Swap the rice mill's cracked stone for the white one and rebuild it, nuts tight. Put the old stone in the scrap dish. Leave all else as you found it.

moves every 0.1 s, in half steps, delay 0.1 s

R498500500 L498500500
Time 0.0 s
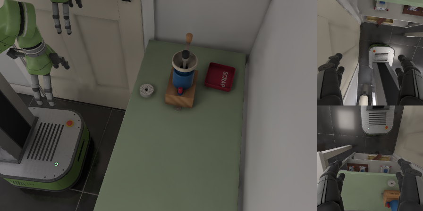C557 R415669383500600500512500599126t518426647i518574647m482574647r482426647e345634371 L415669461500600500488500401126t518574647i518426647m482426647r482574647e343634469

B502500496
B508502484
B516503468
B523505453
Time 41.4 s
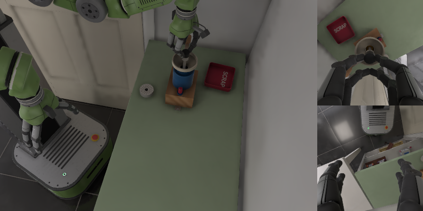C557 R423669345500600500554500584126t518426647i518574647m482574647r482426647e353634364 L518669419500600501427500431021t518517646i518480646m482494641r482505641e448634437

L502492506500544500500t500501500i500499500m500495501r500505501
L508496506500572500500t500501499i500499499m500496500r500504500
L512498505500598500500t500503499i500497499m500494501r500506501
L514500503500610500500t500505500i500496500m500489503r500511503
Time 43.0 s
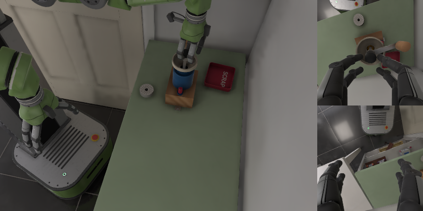C557 R422669345500600500554500584126t518426647i518574647m482574647r482426647e353634364 L524669413499600500557500582032t518523647i518476646m482476647r482524647e451620434

L490498494500570500500t500498500i500501500m500502500r500498500
L492498498500540500500t500493500i500507500m500508500r500493500
Lt500488500i500512500m500513500r500488500
L500498502500486500500t500500499i500512500
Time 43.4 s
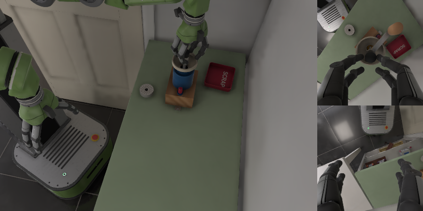C557 R422669345500600500554500584126t518426647i518574647m482574647r482426647e353634364 L523669412500600500587500549026t518520647i518479647m482480647r482520647e450617434

L502498504500458500500t500492496i500510496m500510496r500491496
L506500508500426500500t500476488i500531483m500526483r500474484e508508502
L507498512500400498500t500462478i500545467m500539468r500461469e510508502
L505496514500390498500t500461476i500547464m500536470r500464471
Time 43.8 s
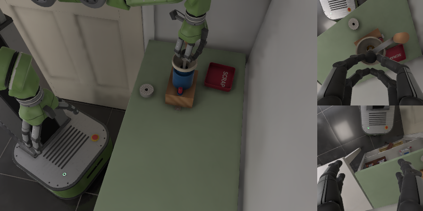C557 R423669344500600500554500584126t518426647i518574647m482574647r482426647e353635364 L524669413499600500562500579020t518519646i518483646m482495641r482505641e451618434

L501496516500386500500t500460475i500549463m500536472r500464472
L499498518500386500500
L495498518500386500500t501461476
L491498516500386500500
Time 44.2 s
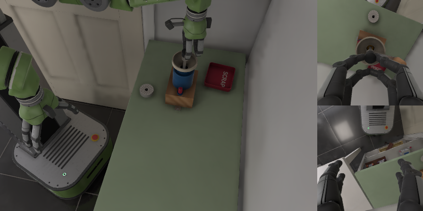C557 R422669345500600500554500584126t518426647i518574647m482574647r482426647e353635364 L525669417500600500482500598019t518518646i518483646m482496641r482505641e452622435

L487498513500386500500
L485498511500386500500
L484498509500386500500e492512506
L480498505500386500500e488502503
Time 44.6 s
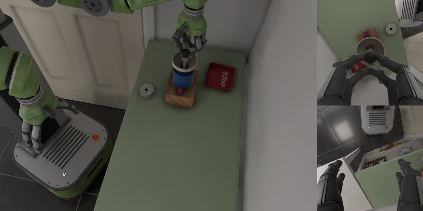C557 R423669345500600500554500584126t518426647i518574647m482574647r482426647e353635364 L523669420500600500414500551019t519518646i518483646m482496641r482505641e451628437

L480498503500386500500e486506503
L480498499500388500500e488512499
L480494495500388500500
L484494493500406500500
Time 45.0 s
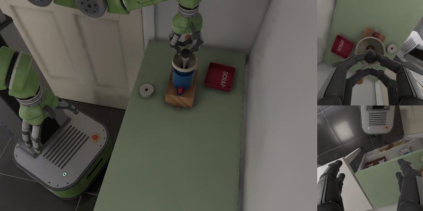C557 R422669345500600500554500584126t518426647i518574647m482574647r482426647e353635364 L519669420500600500405500469019t519517646i518482646m482496641r482505641e448630437

L488494493500430500500
L492496496500460500500
L496496498500486500500
hold
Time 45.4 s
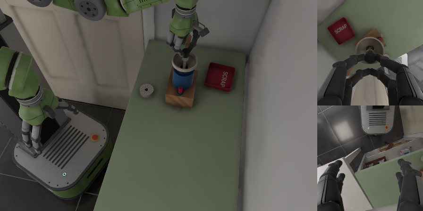C557 R422669344500600500554500584126t518426647i518574647m482574647r482426647e353634364 L518668419500600500427500431019t519518646i518483646m482496641r482505641e447632437

L498498502
hold
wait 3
L498500500
L498502500
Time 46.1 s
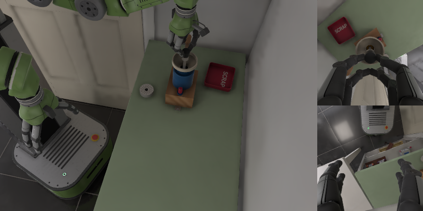C557 R422669345500600500554500584126t518426647i518574647m482574647r482426647e353635364 L518668419500600500427500431019t519518646i518483646m482496641r482505641e448632437

hold
hold
L498492500i501549462
L498488500t499466481i501545470m500531478r500469479
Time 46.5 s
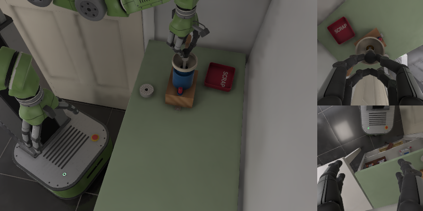C557 R422669345500600500554500584126t518426647i518574647m482574647r482426647e353635364 L518668419500600500427500432019t519518646i518483646m482496641r482505641e448633437

L498486500t499470485i501540476m500525484r500474484
L496486500t499473488i501536480m500522487r500478488
Lt500475489i501533482m500519489r500480489
Lt500477490i501531484m500518490r500482490
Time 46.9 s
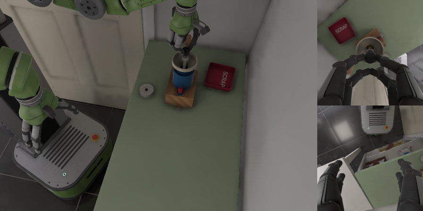C557 R423669345500600500554500584126t518426647i518574647m482574647r482426647e353635364 L518666419500600500427500432020t518518646i518483646m482495641r482505642e448631437

Lt500477490i501529485m500516491r500483491
Lt500478491i501528486m500515492r500485492
Lt500479491i501528486
Lt501480492i501527487m500514493r500486493
Li501527487
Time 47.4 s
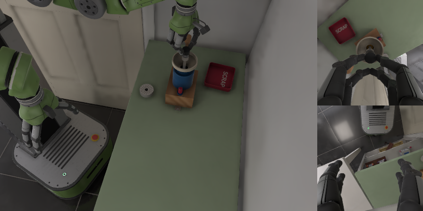C557 R423669345500600500554500584126t518426647i518574647m482574647r482426647e353635364 L518666419500600500427500432020t518518646i518482646m482495642r482505642e448631437

Li501527487
Lt500480492i501526488m500513493r500487493
Li501526488
L498498504i501526488
L491496514500510500500
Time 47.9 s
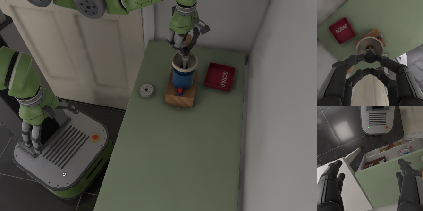C557 R422669345500600500554500584126t518426647i518574647m482574647r482426647e353635364 L518666419500600500427500432020t519518647i518482646m482495642r482506642e448631437

L483494529500524500500
L469492557500544500500i501526488
L458490580500562500500i501526488
L450496594500574500500i501526488
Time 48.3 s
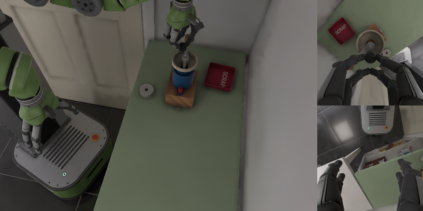C557 R423669344500600500554500584126t518426647i518574647m482574647r482426647e353634364 L515665426500600500416500446020t519518647i518482646m482495642r482506642e443630440

L450508594500578500500i501526488e444488536
L458534580500568502500i501526488
L467562561502552502500t500481492i501526488
L480582535502530502500i501526488
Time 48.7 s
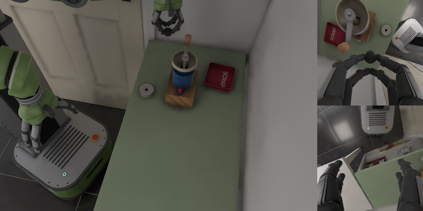C557 R422669345500600500554500584126t518426647i518574647m482574647r482426647e353634364 L505667445501600499400501496020t519518647i518482646m482495642r482506642e431629447

L491586516502514500500i502526488
L496588504i502526488
L496588500i502526488
L498588500i502526488
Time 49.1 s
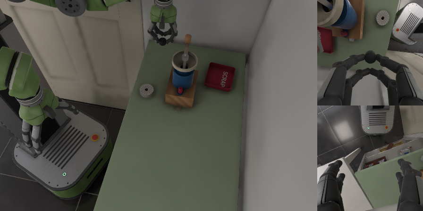C557 R423669344500600500554500584126t518426647i518574647m482574647r482426647e353634364 L502686449500600500401500511020t519518647i518482646m482495642r482506642e427639449

L498588500i502526488
L498586500i502526488
L498584500i502526488
L498574500i502526488
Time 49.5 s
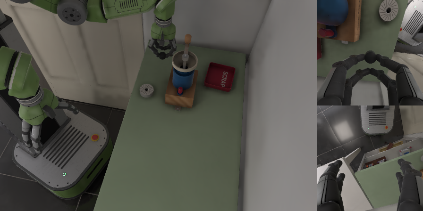C557 R422669345500600500554500584126t518426647i518574647m482574647r482426647e353634364 L502705449499600500401499511020t519518647i518482646m482495642r482506642e426648449

L498562500i502526488
L496546500i502526488
L496532500i502526488
L498516500i502526488
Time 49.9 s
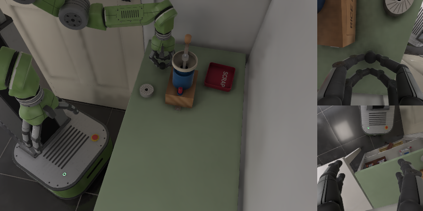C557 R423669345500600500554500584126t518426647i518574647m482574647r482426647e353634364 L502720449500600500401500511020t519518647i518482646m482495642r482506642e425653449

Li502526487
Li502526487
Li502526488
Lt500476490i502531484m500518490r500482490
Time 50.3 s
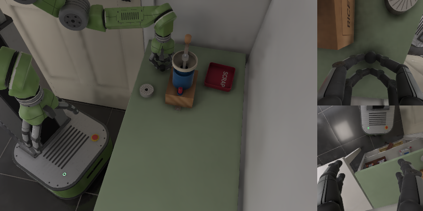C557 R422669345500600500554500584126t518426647i518574647m482574647r482426647e353634364 L502722449500600500401500511020t519518647i518482646m482495642r482506642e425653449

L498500500t500465480i502545469m500532476r500468476
L498504500t500461476i501549463m500536470r500464471
L498508500t500460475i501551461m500537469r500463470
L498508500i501551461
L498508500i501551461
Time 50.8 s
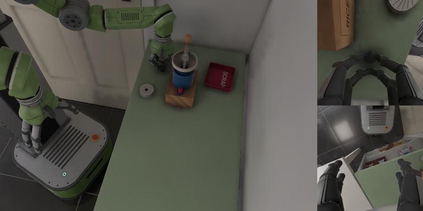C557 R422669345500600500554500584126t518426647i518574647m482574647r482426647e353634364 L502723449500600500401500511019t519517646i518482646m482496642r482505641e425653449

L498508500i501551461
L498508500i501551461
L498508500i501551461
L498498500i501551461
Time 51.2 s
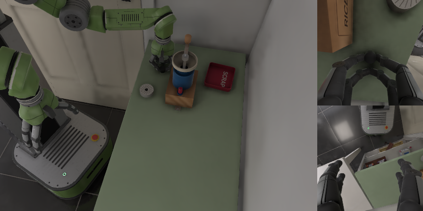C557 R422669345500600500554500584126t518426647i518574647m482574647r482426647e353634364 L502724449500600500401500511019t519517646i518482646m482496642r482505641e426654449

Li502551461
Li502551461
Li502551461
Li502551461
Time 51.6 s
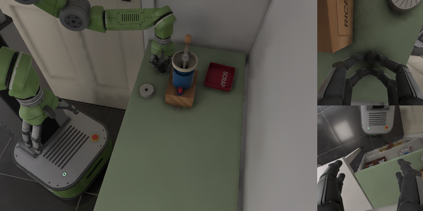C557 R423669345500600500554500584126t518426647i518574647m482574647r482426647e353634364 L502724449500600500401500511019t519517646i518482646m482496642r482505641e426654449

Li502551461
Lt500469484i501542474m500530479r500470479
Lt500489496i501517494m500511494r500489494
Lt500501500i500500501m500500501r500500501
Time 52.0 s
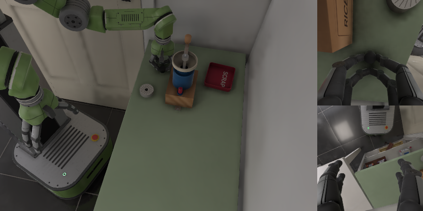C557 R422669345500600500554500584126t518426647i518574647m482574647r482426647e353634364 L502724449500600500401500511019t519517646i518482646m482495642r482505641e425654449

Lt500501500i500499500m500499500r500501500
Lt500501500i500499500m500499500r500501500
Lt500501499i500498499m500499499r500501499
Lt500505500i500495500m500493501r500507501
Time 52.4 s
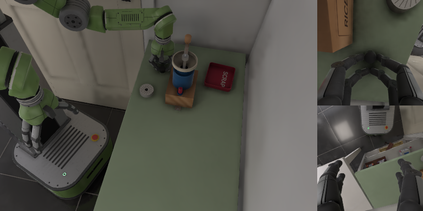C557 R422669345500600500554500584126t518426647i518574647m482574647r482426647e353634364 L502724449500600500401500511025t519520647i518479647m482493643r482507643e425654449

Lt500508500i500492500m500486503r500514503
Li500492500m500485503r500515503
Li500493500m500488502r500512502
L498496500t500501500m500493501r500507501
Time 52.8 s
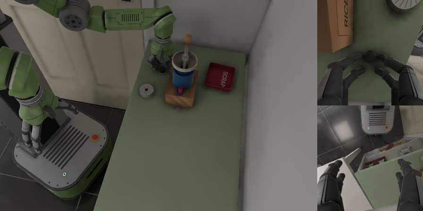C557 R422669345500600500554500584126t518426647i518574647m482574647r482426647e353634364 L502724449500600500401500511039t519528647i518472646m482480645r482520645e425654449

L498484500i500500501m500496501r500504501
L498464500i500501500m500499501r500501501
L498436502t500491497i500512497m500511497r500489497
L498414500t500498500i500502500m500499500r500501500
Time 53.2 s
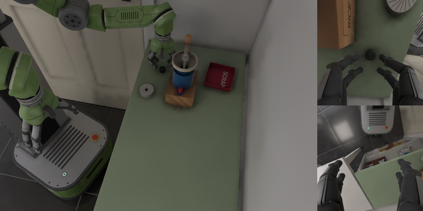C557 R423669345500600500554500584126t518426647i518574647m482574647r482426647e353634364 L502719449500600500401500511041t519528647i518471646m482475646r482525646e425653449

L498404500t500495499i500507499m500506499r500494499
L498398500t500503502i500497502m500494502r500506502
L500398500t500502501i500498501
L500400500t500501501i500499501m500496501r500504501
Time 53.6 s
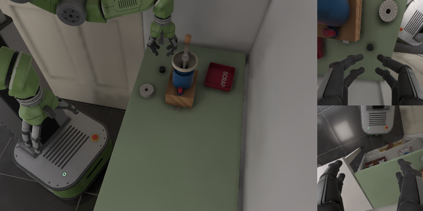C557 R422669345500600500554500584126t518426647i518574647m482574647r482426647e353634364 L502699449501600500401501511032t519524646i518476646m482478646r482522646e425648449

L500400500500502502500m500499500
L504398498500510502500
L520396491500534500500
L537400486498562498500
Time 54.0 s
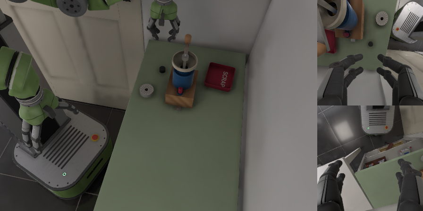C557 R422669345500600500554500584126t518426647i518574647m482574647r482426647e353634364 L503677449501600500402501517033t519524647i518476647m482475647r482525646e428638449

L549422480498582496500
L555446476496592496500
L555468472496596496500
L553480470496598496500
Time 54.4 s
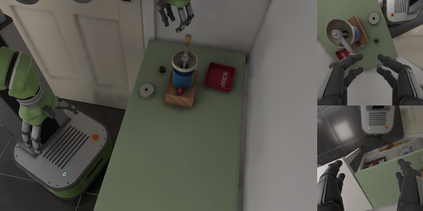C557 R423669344500600500554500584126t518426647i518574647m482574647r482426647e353634364 L515662444502600497430504571033t519524647i518476647m482475647r482525646e438624448

L549486470494598496500
L547488468494596496500
L541490472494586498500
L533496475496570498500e538466492
